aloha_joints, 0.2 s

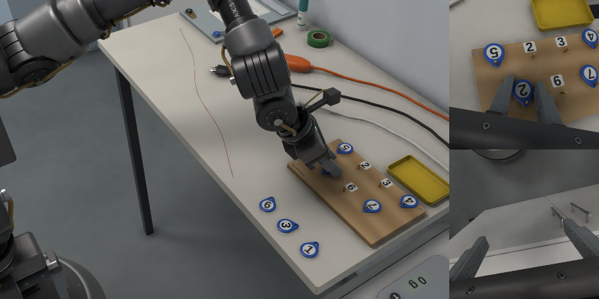R joints 131 -17 -122 76 -53 48 -172, 504 85 118, 0 0 -100, 0 100 0, 110. L joints -30 122 2 104 -56 -18 5, 458 698 30, 25 56 -79, 91 -42 0, 31. Torso joints 605. Camera 954 127 755, -61 39 -69, 54 84 -1
[-0.519, 2.128, 0.031, 1.808, -0.978, -0.317, 0.083, 0.28, 2.281, -0.299, -2.138, 1.326, -0.929, 0.837, -3.006, 1.00, 0.605]

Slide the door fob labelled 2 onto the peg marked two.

[-0.495, 2.135, 0.026, 1.807, -0.991, -0.299, 0.078, 0.00, 2.281, -0.299, -2.138, 1.326, -0.929, 0.837, -3.006, 1.00, 0.605]
